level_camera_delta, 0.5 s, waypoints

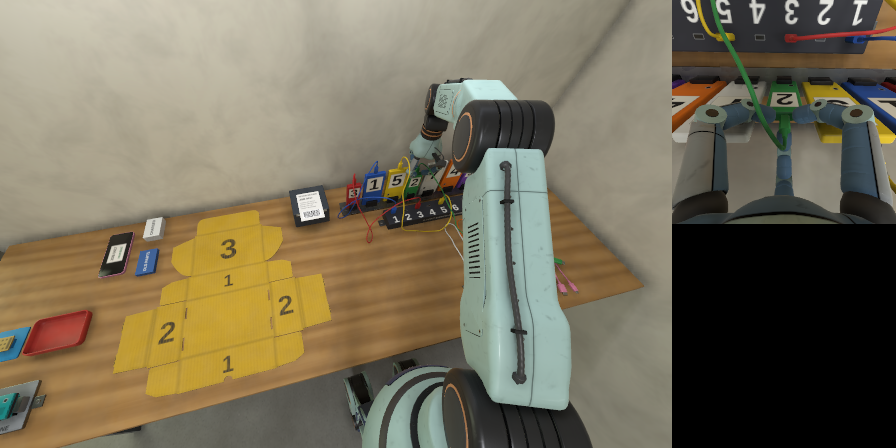R 272 603 637, 0 100 -1, -96 0 27, 22, tips 0 -19 132, 16 10 132, -16 10 132. Base. Camera 1509, 0 82 58, 100 0 0

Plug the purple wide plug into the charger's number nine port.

R501458498500500500499t500500499i500500500m500500501 B500500500
